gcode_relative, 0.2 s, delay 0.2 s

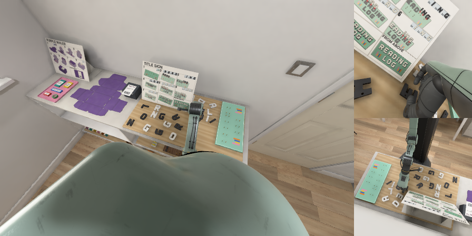R 542 274 40, 0 0 -100, 94 35 0, 21, tips 22 28 129, 23 85 131, 8 52 90, -13 48 79. Base. Head 41 58. Camera 82 45 791, 40 34 -85, 65 -76 0

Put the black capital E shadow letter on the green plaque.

G91 G1 X0.5 Y0.0 Z-7.4 A0.0 B0.0 C0.0 S21.1
